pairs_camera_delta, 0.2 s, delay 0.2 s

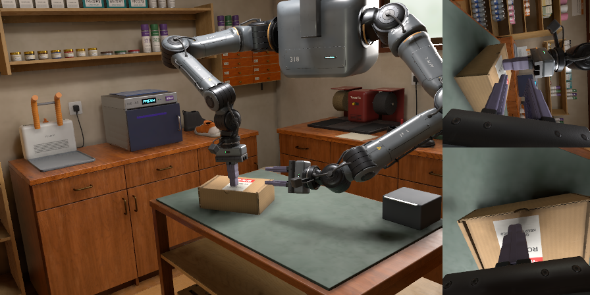R 42 114 1401, 11 98 18, -89 1 45, 0. L 152 88 1302, -81 1 59, 5 -100 7, 30. Base. Camera 1359, -7 -97 -22

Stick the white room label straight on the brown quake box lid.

R: position x=-1 y=+15 z=-3 rotation rx=-0.1 ry=+0.0 rz=+0.0 | L: position x=+0 y=+0 z=+0 rotation rx=+0.1 ry=+0.0 rz=+0.1 | base forward=+0 left=+0 turn_left=+0.0
